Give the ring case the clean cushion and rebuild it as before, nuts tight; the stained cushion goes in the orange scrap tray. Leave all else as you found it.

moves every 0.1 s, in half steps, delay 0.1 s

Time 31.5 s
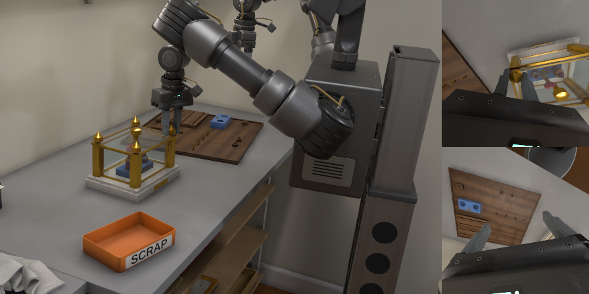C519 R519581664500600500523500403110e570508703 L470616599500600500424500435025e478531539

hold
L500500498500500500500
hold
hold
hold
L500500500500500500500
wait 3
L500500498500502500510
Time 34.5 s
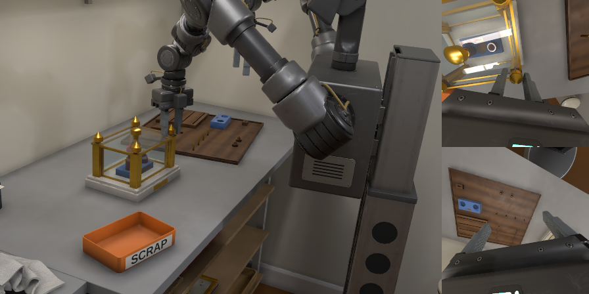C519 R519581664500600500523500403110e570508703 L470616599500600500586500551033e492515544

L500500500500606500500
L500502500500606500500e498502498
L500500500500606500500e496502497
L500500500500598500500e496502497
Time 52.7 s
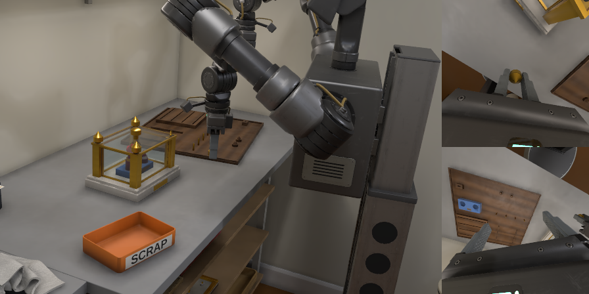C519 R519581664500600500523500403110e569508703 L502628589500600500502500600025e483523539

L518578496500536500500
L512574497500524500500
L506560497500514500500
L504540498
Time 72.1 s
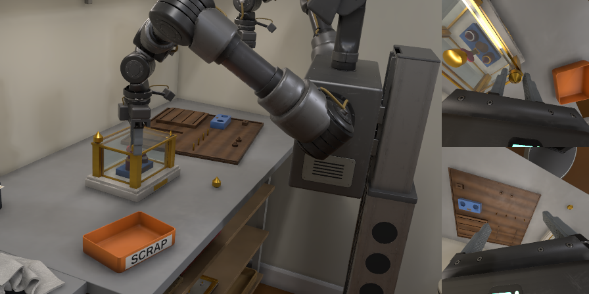C519 R519581664500600500523500403110e570508703 L452616560500600501532500405033e480521508

L502500500500480500500
L500500500500444500500
L500498500500410500500
L500498498500394500492
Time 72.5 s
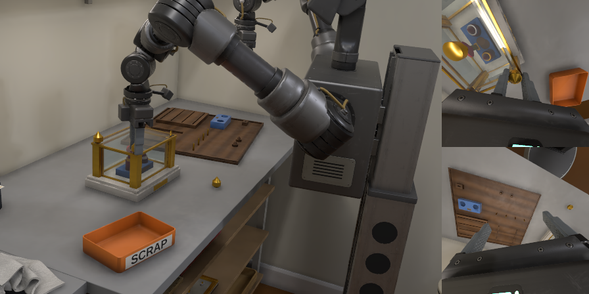C519 R519581664500600500523500403110e570508703 L452616560500600500558500419025e479523507

L500498498500392500500
L500498498500390500500e491512495
L500498498500390500504
L500498498500390500500
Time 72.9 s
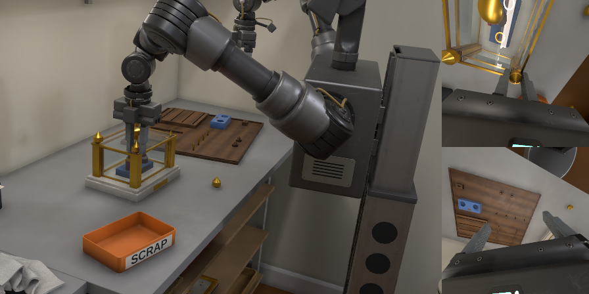C519 R519581664500600500523500403110e569508703 L452616560500600500599500486024e477526506

L500498498500388500500
L500498498502390500500
L500498498502390500500e495512495
L500498498500392500500e502498502
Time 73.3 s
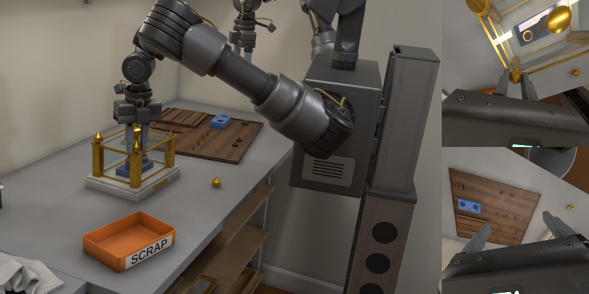C519 R519581664500600500523500403110e569508703 L452616560500600500583500556024e475530505

L500498498500390500500e502494504
L500498498500390500500
L500498498502390500500e500500500
L500498498502390500500e504494501
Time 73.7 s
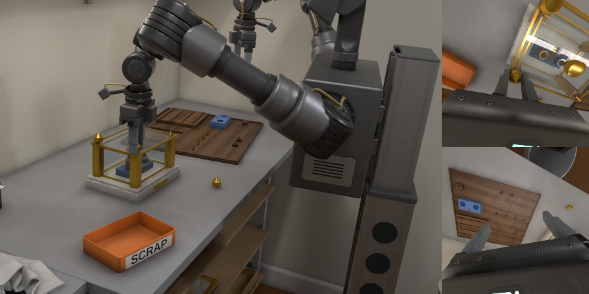C519 R519581664500600500523500403110e569508703 L452616560499600500516500599024e475530505

L500498498502390500500
L500498498500390500500e500498500
L500498498500390500500e504492503
L500498498500390500500
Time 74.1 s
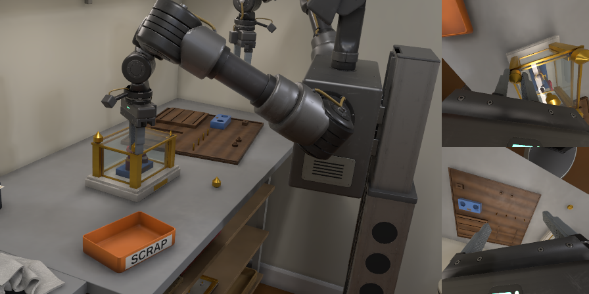C519 R519581664500600500523500403110e569508703 L452616560500600500431500573024e475529505

L500498500500390500500e502498498
L500498500502392500500e504492501
L500498500502390500500
L500498498500390500500e500500500
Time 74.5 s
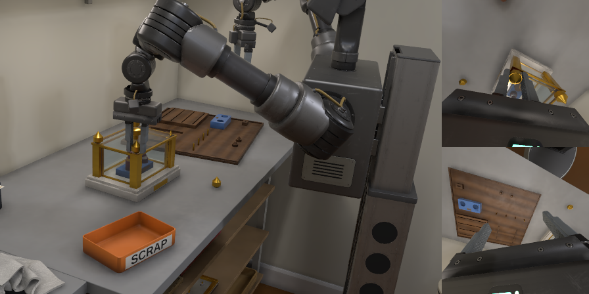C519 R519581664500600500523500403110e570509703 L452616560500600500400500499024e475530504

L500498498500390500500e502494502
L500498498502392500500
L500498498502398500500e496508497
L500498498500436498500
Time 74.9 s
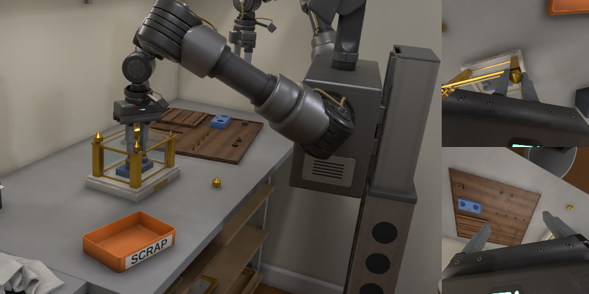C519 R519581664500600500523500403110e569508703 L452616560499600500426500433024e475530504

L500498500500476500500
hold
hold
hold
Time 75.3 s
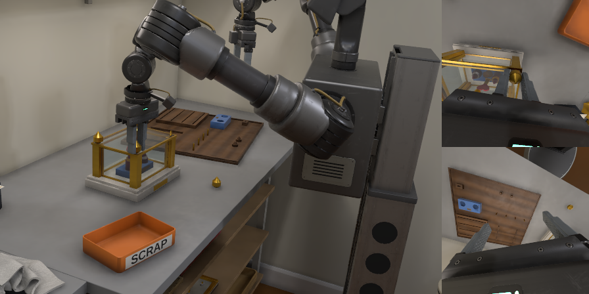C519 R519581664500600500523500403110e569508703 L452616560500600500448500415024e474531504

hold
hold
L500498498
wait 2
L500498498500506500510
L500498498500520500509
L500498500500554500500
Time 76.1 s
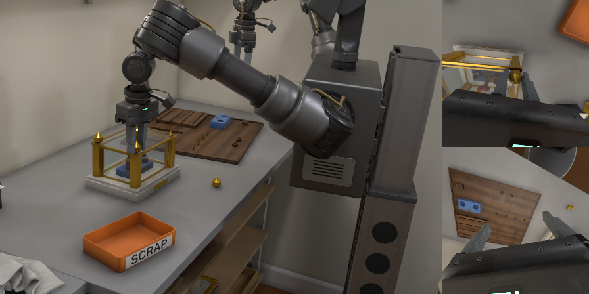C519 R519581664500600500523500403110e569508703 L452616560500600500444500417033e474531504

L500500500500590500500e509486505
L500500500500608500500
L502498500500610500500
L500498500500610500500e509482507
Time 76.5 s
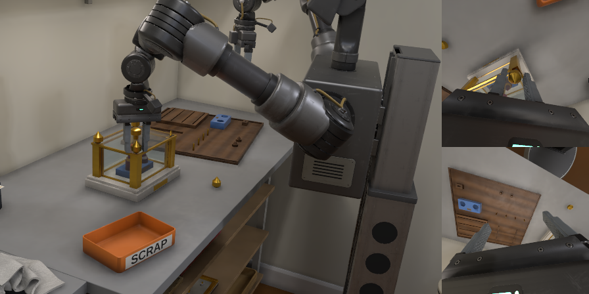C519 R519581664500600500523500403110e570509703 L452615560500600500405500469033e476529505

L500500500498610500500
L500500500498608502500
L502500500500610500500e511482507
L502500500500610500500
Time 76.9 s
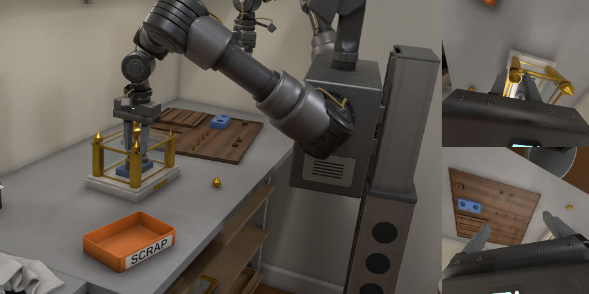C519 R519581664500600500523500403110e569508703 L452615560500600500417500556033e478524507

L500500500500610500500
L500500500500610500500e500500500
L500500500500610500500
L500500500500610500500e500500498
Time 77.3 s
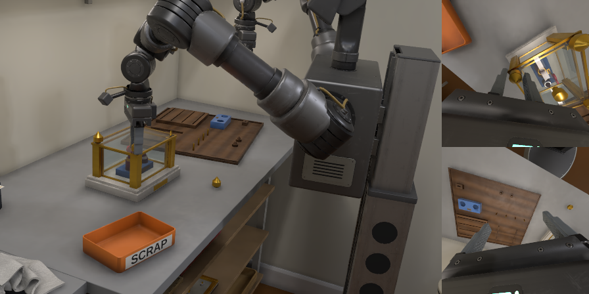C519 R519581664500600500523500403110e569508703 L452615560500600500475500597033e479523508

L500500498500610502500
L500500500500610502500
L500498500500612500500e498504498
L500498500500610500500
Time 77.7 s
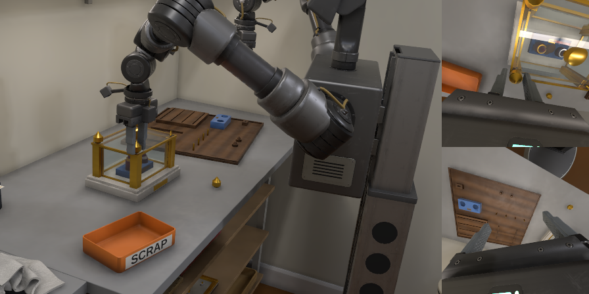C519 R519581664500600500523500403110e569508703 L452615560500600500554500584033e480522508

L500500500500610500500
L500500500498608500500e498502500
L500498500500608502500
L500500500500610500500e500502496
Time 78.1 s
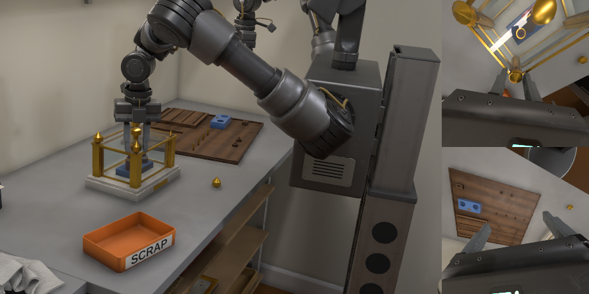C519 R519581664500600500523500403110e569508703 L452615560500600500600500508033e479522507

L500500498500610500500
L500500500500608500500
L502500500500610500500e498504498
L502500500498610500500
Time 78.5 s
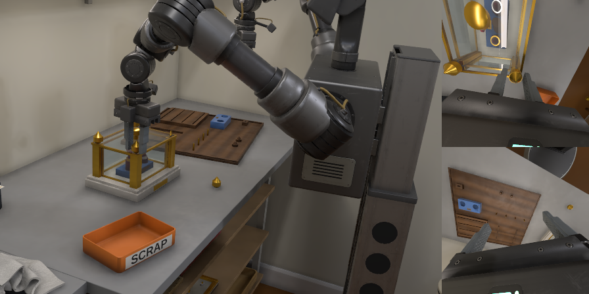C519 R519581664500600500523500403110e569508703 L452615560500600500573500432033e480522508

L500500500500602500500
L500500500500564500500
L500500500
L500500500500504500500
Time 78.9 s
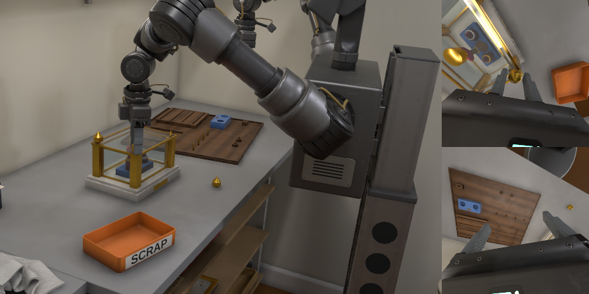C519 R519581664500600500523500403110e570508703 L452616560500600500533500405033e480521508

hold
L500500500
hold
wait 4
L502500500500494500487
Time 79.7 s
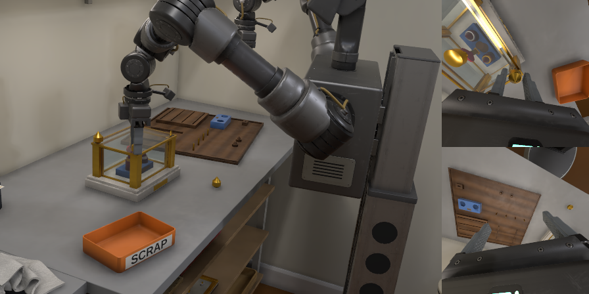C519 R519581664500600500523500403110e570508703 L452615560500600500532500405033e480521508

L502500500500480500500
L500500500500444500500
L500500500500410500492
L500500500500394500500
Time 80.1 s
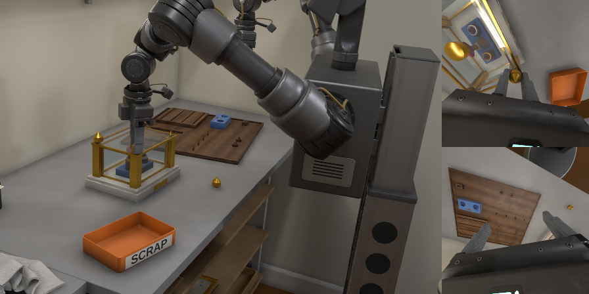C519 R519581664500600500523500403110e570508703 L452615560500600500558500419025e479523507

L500500500500390500500
L500500500500390500500
L500500500500392500504
L500500500502390500500e493514493
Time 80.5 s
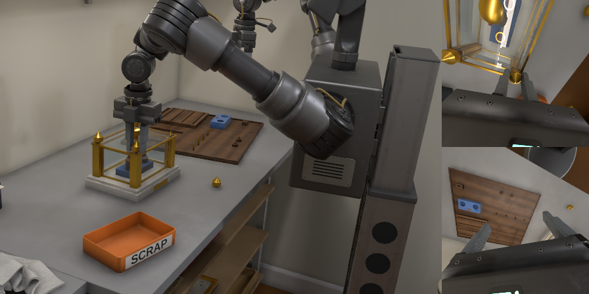C519 R519581664500600500523500403110e570508703 L452615560500600500599500486025e476527506

L500500500502388500500
L500500500500390500500
L500500500500390500500e494510497
L500500500502390500500e502496500
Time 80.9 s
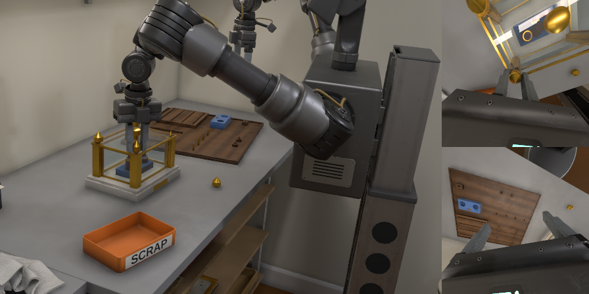C519 R519581664500600500523500403110e570508703 L452615560500600500577500564025e475530505

L500500500500392500500
L500500500500392500500e498504498
L502500500502390500500e502496498
L502500500502392500500
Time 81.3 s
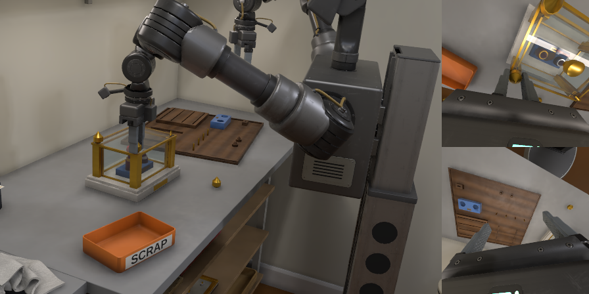C519 R519581664500600500523500403110e570508703 L452615560500600500506500600025e475529505

L502500500502390500500e498504498
L500500500502390498500e504494501
L500500500502392500500
L500500500500390500500e498506496
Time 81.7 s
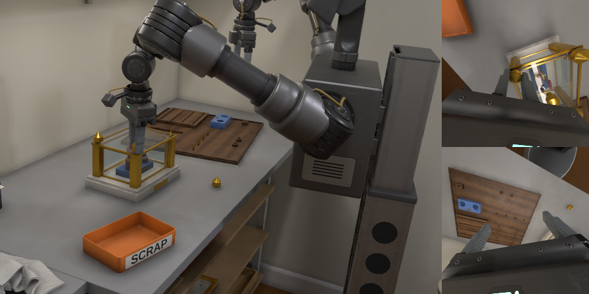C519 R519581664500600500523500403110e570509703 L452615560500600500431500573025e475529505

L500500500500390500500e502496500
L500500500502388500500
L500500500502390500500e498504498
L500500500502390500500e504492501
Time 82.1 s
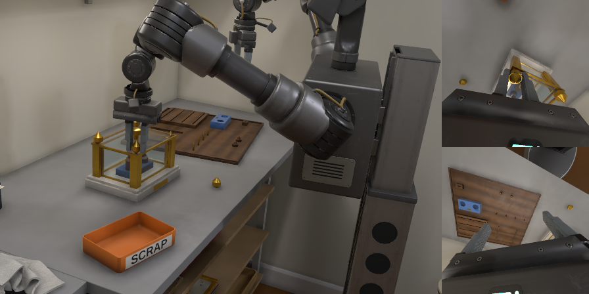C519 R519581664500600500523500403110e570508703 L452615560500600500400500509025e475530505

L500500500500388500500
L500500500500392500500
L500500500502398500500e498506496
L500500500502436500500
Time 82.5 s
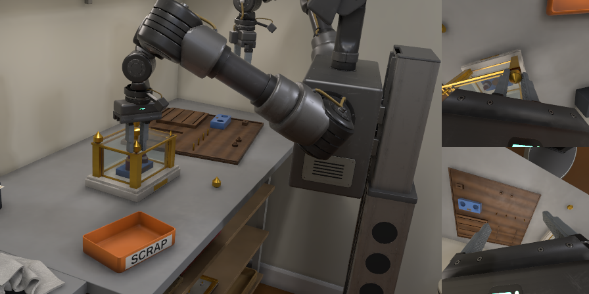C519 R519581664500600500523500403110e570508703 L452615560500600500432500427025e475530505

L500500500500476500500
hold
hold
L500500500500506500510
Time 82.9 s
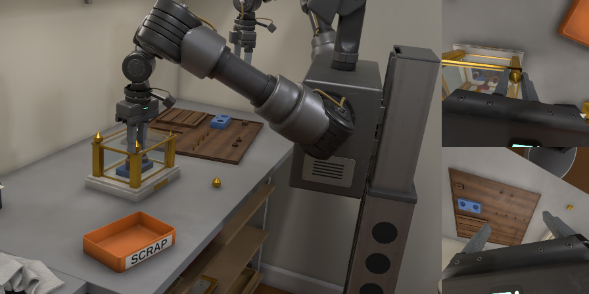C519 R519581664500600500523500403110e570508703 L452615560500600500448500415025e475530505

L500500500500520500508
L500500500500556500500e506488501
L500500500500590500500
L502500500500606500500
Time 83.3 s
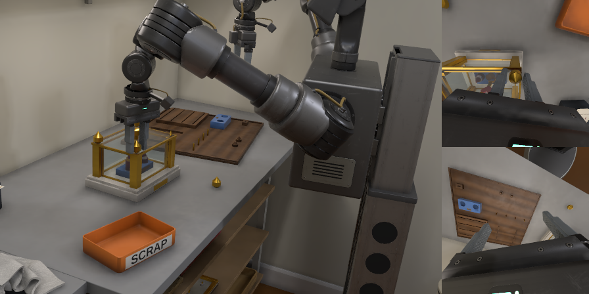C519 R519581664500600500523500403110e570508703 L452615560500600500432500427033e475529505

L500500500500610500500e511482507
L500500500500612500500
L500498500500610500500
L502498500500610500500
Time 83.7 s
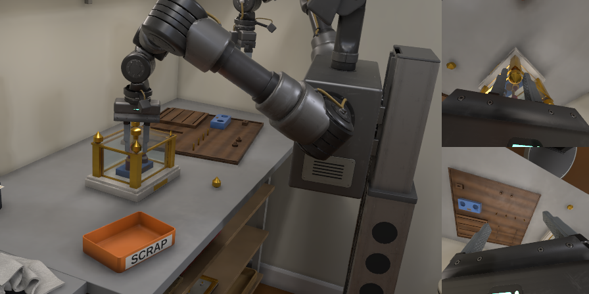C519 R519581664500600500523500403110e570509703 L452616560500600500400500499033e477526506

L500500498498610502500e511480509
L500500500500610502500
L500500500500610500500e502494502
L500500498500610500500
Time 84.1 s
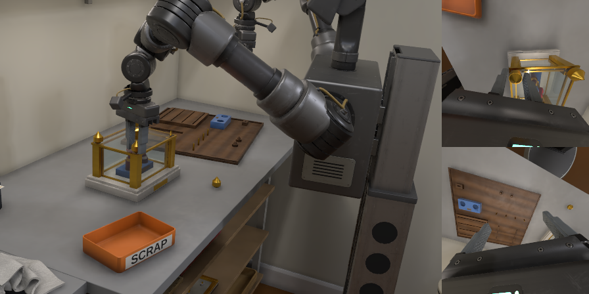C519 R519581664500600500523500403110e569508703 L452615560500600500431500572033e479522507

L500500498500610500500e500502498
L500500500500610502500
L500500502500610502500
L500498500498610500500e496504499
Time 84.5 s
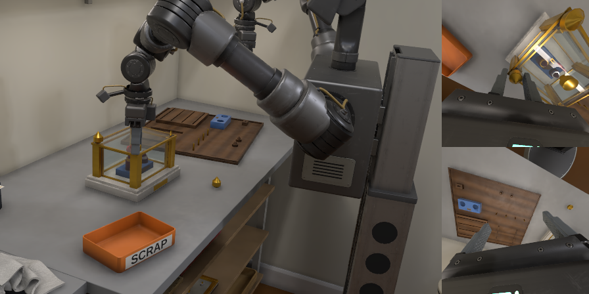C519 R519581664500600500523500403110e570508703 L452616560500600500506500600033e479522507

L500498500498610500500
L500500500500610500500
L500502500500610500500e500502498
L502500500500610500500
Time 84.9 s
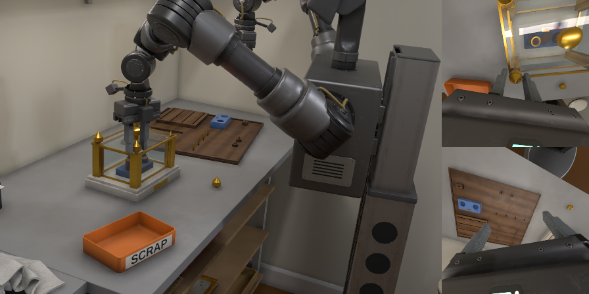C519 R519581664500600500523500403110e569508703 L452615560500600500577500564033e480522508

L500500500500610500500e500502498
L500498500500610500500e500502498
L500500500500608500500
L500500498500610500500e498502498
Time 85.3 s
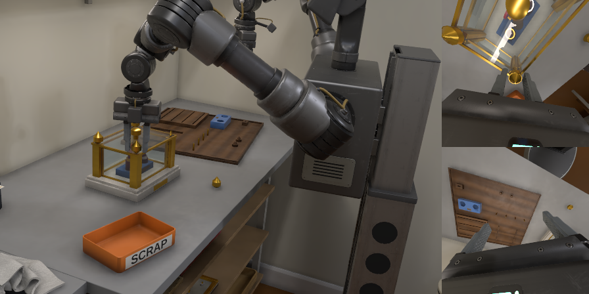C519 R519581664500600500523500403110e570509703 L452615560500600500597500476033e480522508

L500500500500610500500
L500500500500610500500
L502500500500604502500
L502498500500564502500
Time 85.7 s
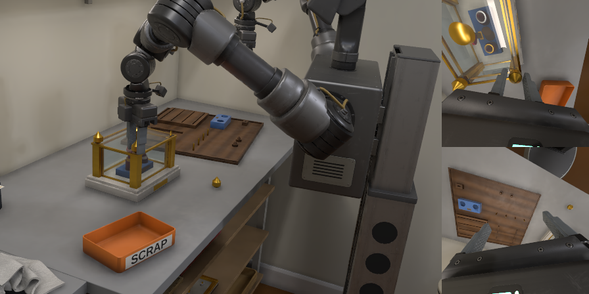C519 R519581664500600500523500403110e569508703 L452616560500600500558500418033e480522508

L500498500500522500500
hold
hold
hold
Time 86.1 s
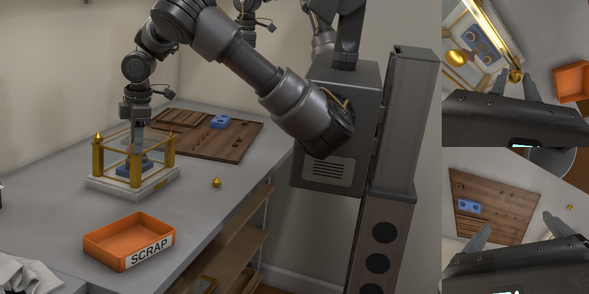C519 R519581664500600500523500403110e569508703 L452615560500600500532501405033e481520508

hold
L500500500500492500487
L500500500500480500500
L500500500500446500500
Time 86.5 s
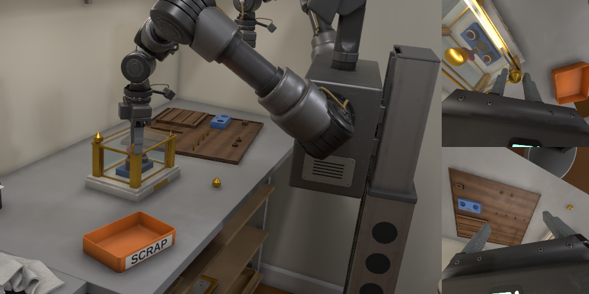C519 R519581664500600500523500403110e569508703 L452615560500600500539500408033e480521508

L500500500500410500500
L500500500500394500500
L500500500500392500500
L500500500500392500500
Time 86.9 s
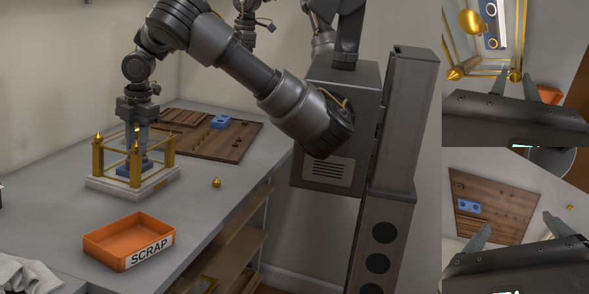C519 R519581664500600500523500403110e569508703 L452615560500600500590500457026e478524507

L500500500502390500500e493512493
L500500500502390500500
L500500500500388500492
L500500500500390500500
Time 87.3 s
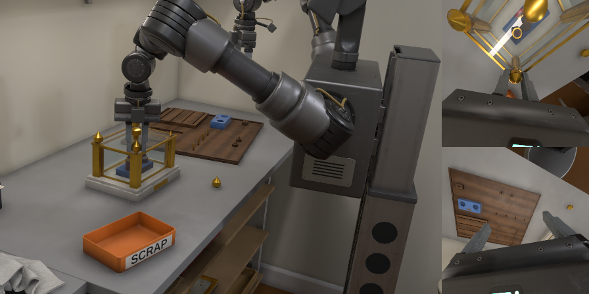C519 R519581664500600500523500403110e569508703 L452615560500600500596500527025e477527506

L500500500502390500500
L500500500502390500504e500502498
L500500500500390500500e504492503
L500500500500390500500
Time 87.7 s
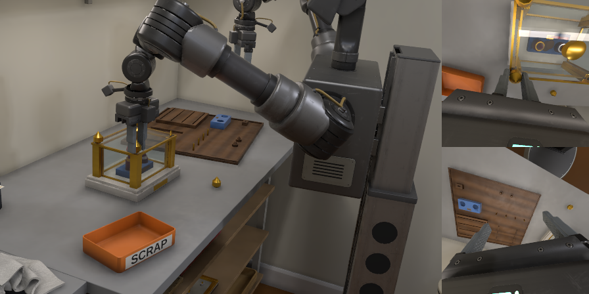C519 R519581664500600500523500403110e570508703 L452615560500600500545500589025e475529505

L500500500502392500500e500500500
L500500500502390500500e504494501
L500500500500390500500
L500500500502390498500e500500500
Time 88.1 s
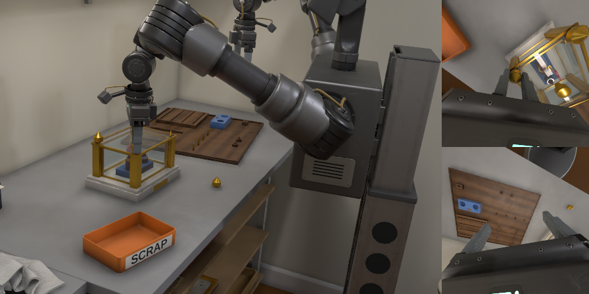C519 R519581664500600500523500403110e570508703 L452615560499600500465500594025e476529505

L500500500502390500500e502496500
L500500500500392500500
L500500498500392500500e500500498
L500500498502392500500e504492499
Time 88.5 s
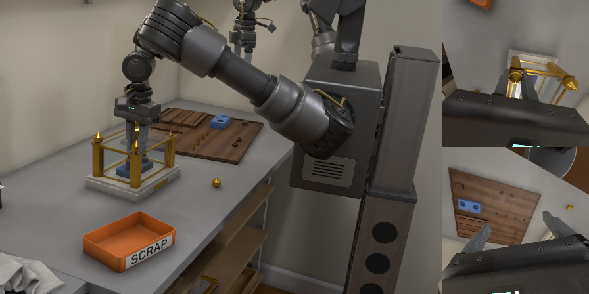C519 R519581664500600500523500403110e570508703 L452615560500600500404500529025e475529505

L500500498500390500500
L500500498500388500500e500502500
L500500500502390500500e502496500
L500500500500392500500
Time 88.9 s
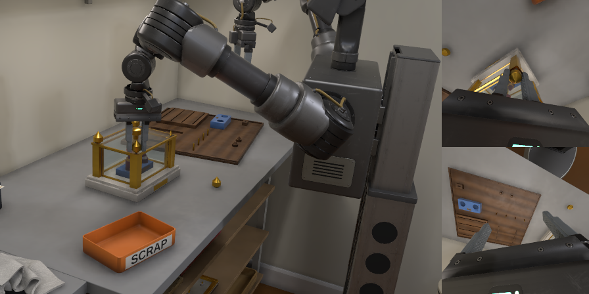C519 R519581664500600500523500403110e570509703 L452615560500600500409500459025e475529505

L500498500500398500500
L500496498502436500500
L500496500502478500500
L502496500
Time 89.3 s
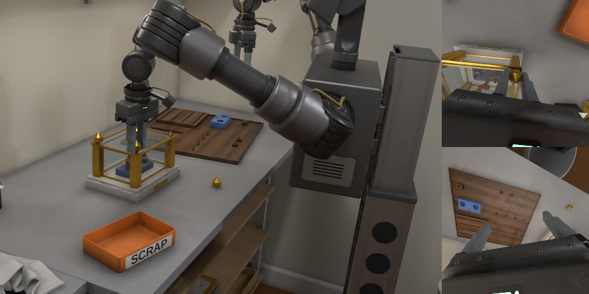C519 R519581664500600500523500403110e569508703 L452615560500600501447500415025e474531504

hold
hold
hold
L500478500e517470508
L500458498500504500500e527452509
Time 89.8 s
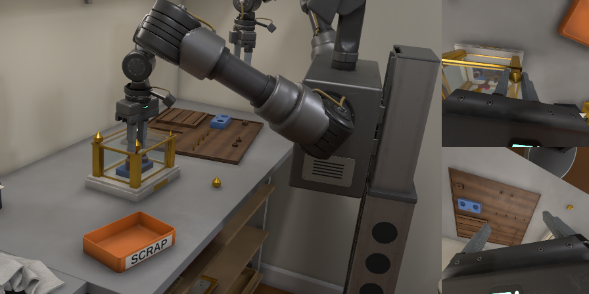C519 R519581664500600500523500403110e569508703 L452614560500600501447500415025e475531504

L499456490500522500500e526458501
L494470481498542500500
L489484473500554500500
L488494469500562500500
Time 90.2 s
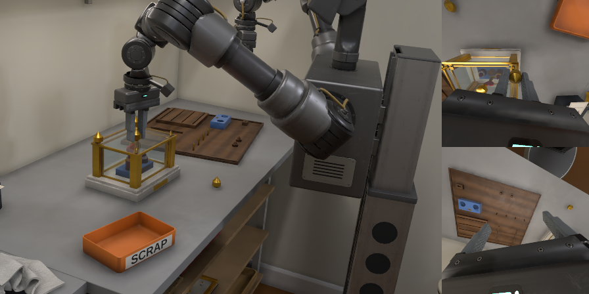C519 R519581664500600500523500403110e569508703 L452606558500600500434500425025e480522504

L488498467500568500500
L488500465498576500500
L487504461498584500500
L485510460500588500500
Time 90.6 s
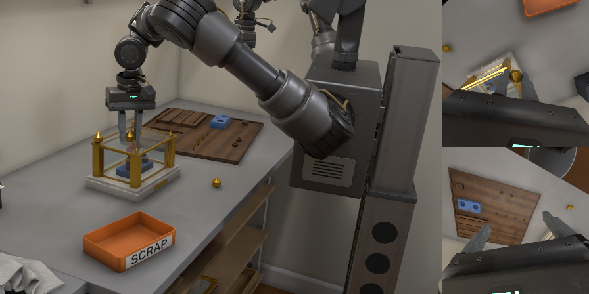C519 R519581664500600500523500403110e570508703 L449606551500600500406500466025e481521499

L485522460500590500500
L485534460500588502500e493520473
L485542462500586502500e486534466
L487546459498586500500e484538468
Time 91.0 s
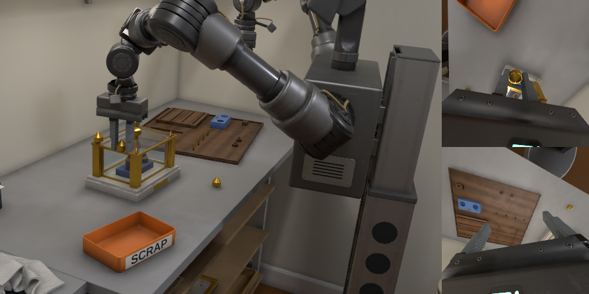C519 R519581664500600500523500403110e570508703 L445611542500600500408500538025e480525492

L487546459498586500500e484540470
L485546462500586502500
L485546464500582502500e490536471
L488550465500576500500e489538475
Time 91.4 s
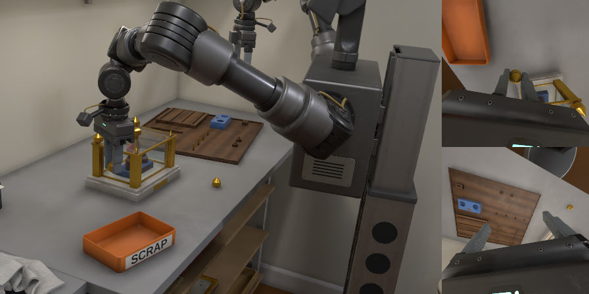C519 R519581664500600500523500403110e570508703 L442620534500600500443500582025e478531487

L488562471500566500500e483550478
L491574477500554500500e481558480
L494580483500538502500e480562486
L497576488500526502500e482564486
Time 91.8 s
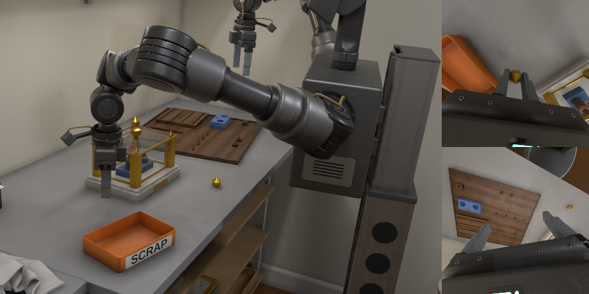C519 R519581664500600500523500403110e570508703 L440634528500600500488500599025e475541482

L497560494500516500500e485550494
L499540496500508500500
L500520500
hold
